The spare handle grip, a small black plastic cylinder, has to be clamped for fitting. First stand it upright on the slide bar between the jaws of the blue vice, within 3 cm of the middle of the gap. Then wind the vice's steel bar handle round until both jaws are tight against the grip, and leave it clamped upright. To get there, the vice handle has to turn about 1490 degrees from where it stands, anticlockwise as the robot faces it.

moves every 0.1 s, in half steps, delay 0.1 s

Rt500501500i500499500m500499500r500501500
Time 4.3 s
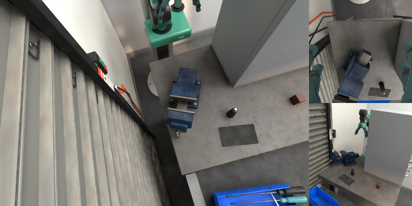C568 R505614383500600500596500526126t518426647i518574647m482574647r482426647e487591445

R510508485498498500500t500512500i500488500m500488500r500512500
R528518462496498497500
R547530434492494497500t500510499i500490499m500490499r500510499
R560540414489490494500t500506499i500490499m500490499r500510499
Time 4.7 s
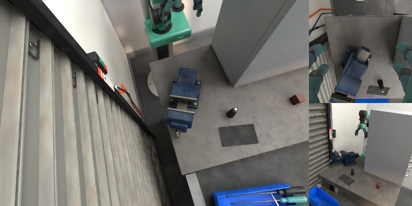C568 R510618375501600497596500529106t518439647i518561647m482561647r482439647e490593440

R565546405485488494500t500505500i500489500m500489500r500511500
R568546403483488491500t500505500i500488500m500488500r500512500
R568546403481486491500t500507500i500488500m500488500r500512500
R566546403479486491500t500508500i500488500m500488500r500512500
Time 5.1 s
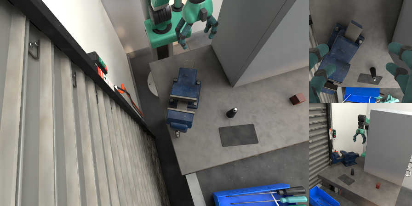C568 R524628355507599487593499537085t518446646i518547647m482547647r482453647e496598427

R568546403479486491500t500509500i500488500m500488500r500512500
R568546403479486491500t500509500i500488500m500488500r500512500
R566550403479486491500t500509500i500495500m500495500r500505500
R566554403481486491500t500509500i500495500m500495500r500505500
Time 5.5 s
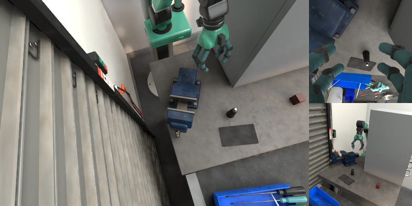C568 R539638334515595474588499547060t518458646i518534647m482534647r482466647e503606415

R563560407483488491500t500511500
R560572412485490492500t500507499i500487498m500487498r500513498
R547572430489494494500t500504500i500499500m500499500r500501500
R534568451t500508499i500490498m500490498r500510498
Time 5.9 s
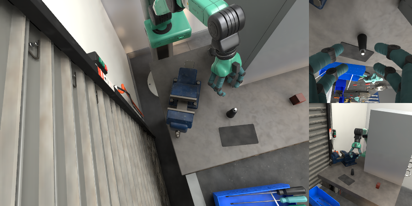C568 R551652316521592467585500553043t518468646i518526646m482526646r482474646e509618403

R519548471t500501501i500505501m500505501r500496501
R508522489
Ri500506501m500506501r500494501
hold
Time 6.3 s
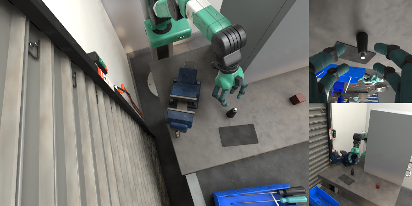C568 R553659312522591466585500553045t518469647i518530647m482530647r482470647e510621400

hold
R503510494
R509526491
R514542486
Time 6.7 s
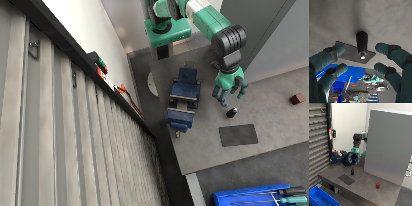C568 R554661311522591466585500553046t518469647i518531647m482531647r482469647e511622400

R515546484
R512542486
R510534487
R508528489
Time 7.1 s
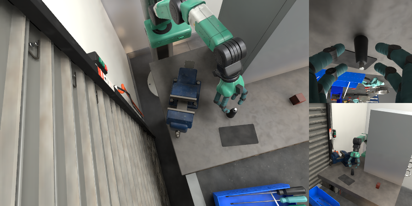C568 R557670308522591466585500553046t518469647i518531647m482531647r482469647e513625397

R505524491
R505518493
R503508496
hold
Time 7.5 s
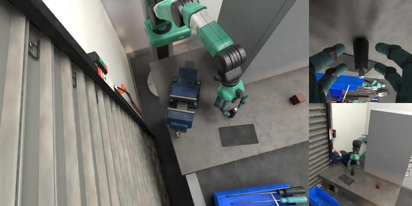C568 R558674306522591466585500553046t518469647i518531647m482531647r482469647e513627396

hold
Rt500497500i500502500m500499500r500501500
Rt500477500i500516501m500493502r500507502
Rt500479500
Rt500484500i500516500m500493502r500507502
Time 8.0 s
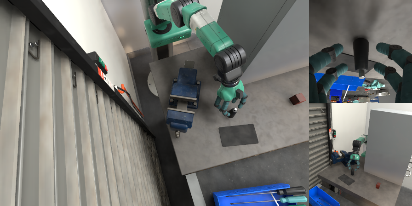C568 R558674306522591466585500553068t518455648i518539648m482528648r482473648e513627396

Rt500490500i500515499m500490500r500510500
Rt500492500i500512499m500489499r500511499
Rt500492500i500509499m500489498r500511498
Rt500493500i500507500m500488498r500512498
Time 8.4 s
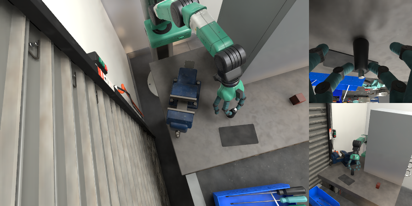C568 R558674306522591466585500553100t518441647i518556647m482518649r482482649e513627396

Rt500493500i500505500m500488497r500512497
Rt500493499i500505500
Rt500493499i500505500
Ri500505500
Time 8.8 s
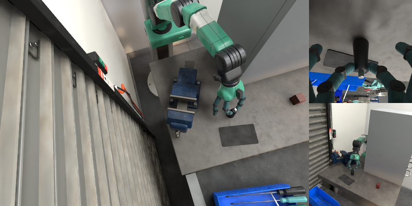C568 R558673306522591466585500553114t518432647i518562647m482518649r482483649e513627396

Ri500505500
R500500500
R500494500
R500484500e500484500
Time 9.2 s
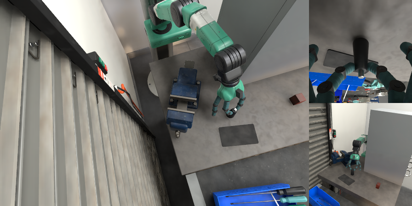C568 R558673306522591466585500553126t518427646i518569647m482518649r482483649e513627396

R500472500e500468500
R500460500e500458500
R500452500e500458500
R500446500e500458498
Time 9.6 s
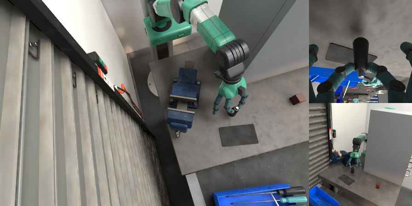C568 R558667306522591466585500553126t518427646i518569647m482518649r482483649e513622396

R500448500e500458498
R500454500e500456500
R500456500e500456500
R500458500e500456502
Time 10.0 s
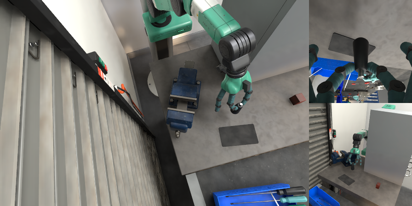C568 R558655306522591466585500553126t518427646i518569647m482518649r482483649e513610396

R500458500e500458500
R500456500e500458500
R500458500e500458500
R500460500e500456502
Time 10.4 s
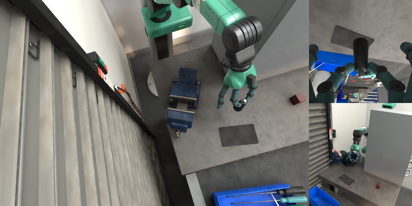C568 R558646306522591466585500553126t518427646i518569647m482518649r482483649e513601396

R500460500e500456502
R500456500e500458500
R500454500e500458500
R500458500e500456500
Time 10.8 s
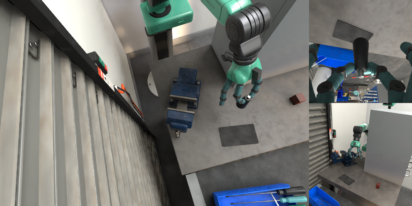C568 R558638306522591466585500553126t518427646i518569647m482518649r482483649e513594396

R500458500e500456500
R500458500e500456502
R500462500e500454502
R500474500e497458504
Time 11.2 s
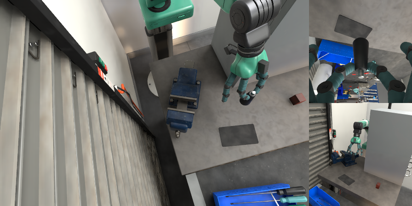C568 R558628306522591466585500553126t518427646i518569647m482518649r482483649e513582396

R500486500e500474502
Re500492502
hold
hold
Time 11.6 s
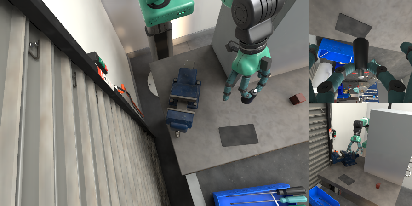C568 R558626306522591466585500553126t518427646i518569647m482518649r482483649e513579396

hold
hold
R469498503500508500500
R437500504500520500500
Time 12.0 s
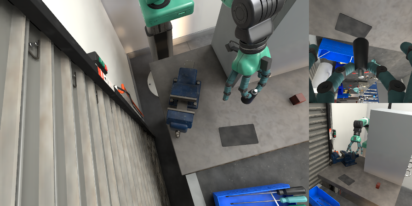C568 R558626306522591466585500553126t518427646i518569647m482518649r482483649e513579396

R406498508500534500500
R396502508500546500500
R392502507500554500500
R392502507500558500500
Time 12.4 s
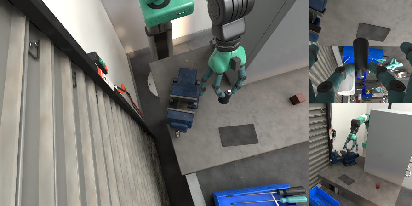C568 R535627308510591460597500523126t518427646i518569647m482518649r482483649e503567404

R390502507500556500500
R394502506500550500500
R404502503502540502500
R425500502502528502500
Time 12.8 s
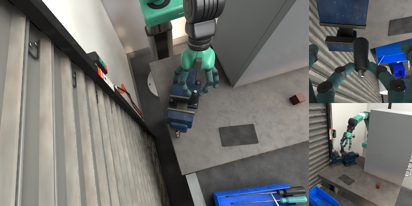C568 R514627309496591459599499489126t518427646i518569647m482518649r482483649e498563407

R458500499500514502500
R486500500
R500500500500500500500
hold
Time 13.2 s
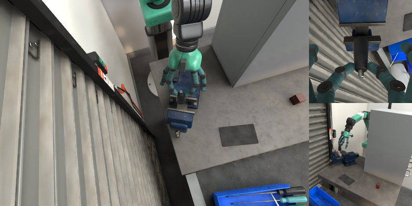C568 R506627310492591460598500480126t518427646i518569647m482518649r482483649e494562408

hold
R502522500
R504548501
R504562501
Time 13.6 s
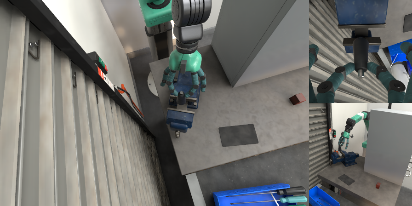C568 R506632310492591460598500480126t518427646i518569647m482518649r482483649e495562407

R502564500
R502556500
R500546500
R500536500
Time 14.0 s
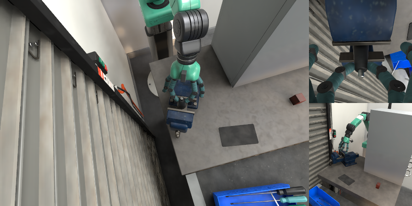C568 R507644309492591460598500480126t518427646i518569647m482518649r482483649e495564405

R500528502
R500516502
hold
hold
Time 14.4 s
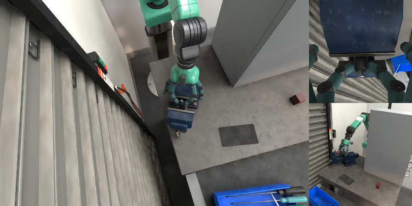C568 R507648310492591460598500480126t518427646i518569647m482518649r482483649e496565404

hold
Rt500498499i500502499m500493498r500506498
Rt500490496i500510496m500517503r500482503
Rt500481489i500522490m500553498r500446498
Rt500478485i500528485m500573485r500424484
Rt500482486i500522486m500564477r500436477
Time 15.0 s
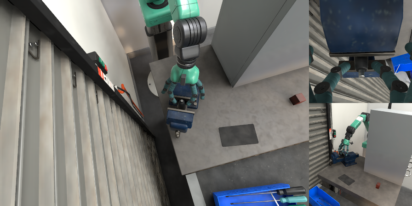C568 R507648310492591460598500480126t518417642i518580643m482537653r482463653e495565404

Rt500490491m500538479r500463479
hold
Ri500502498
hold
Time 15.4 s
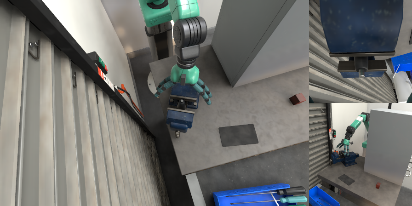C568 R507648310492591460598500480126t518399628i518601629m482601630r482399629e495565404

hold
R500490500e500492500
R500474500e500476500
R500458500e500462500
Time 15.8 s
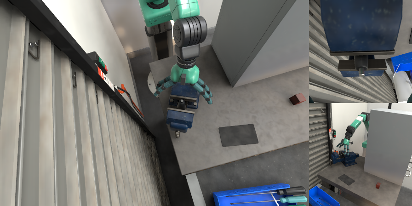C568 R507647310492591460598500480126t518399627i518602629m482602629r482399629e495565404

R500450500e500456502
R500450500e500456500
R500456500e500458500
R500464500e500460498
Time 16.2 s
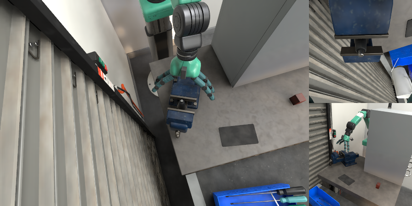C568 R507635310492591460598500480126t518399627i518602629m482602629r482399629e495554405

R500474500e503464496
hold
hold
hold
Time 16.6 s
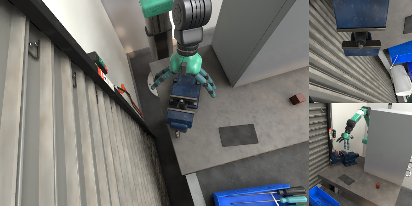C568 R507632310492591460598500480126t518399627i518602629m482602629r482399629e496549404

hold
hold
R494484477
R487472451500504498500
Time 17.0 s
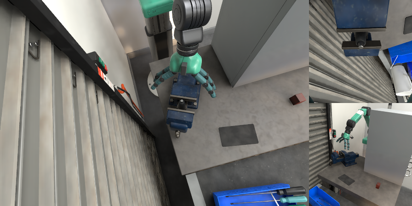C568 R506631308492591460598500480126t518399627i518602629m482602629r482399629e495550403

R479478428499522484500
R475490417495540469500
R476496421492552460500
R479496430490556458500
